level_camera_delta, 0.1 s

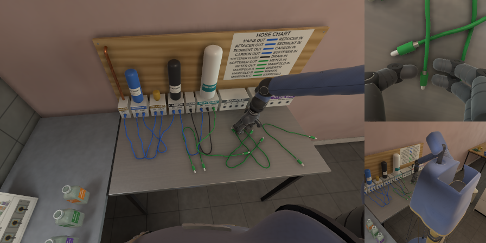R 393 874 631, -2 100 5, -92 0 -39, 23, tips 0 -23 159, 15 22 160, -15 22 160. Base. Head -9 51. Camera 882, 0 78 62, 100 0 0

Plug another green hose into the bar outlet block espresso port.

R500504500500500500491t500504500i500496500m500496500 B500500500 E500500
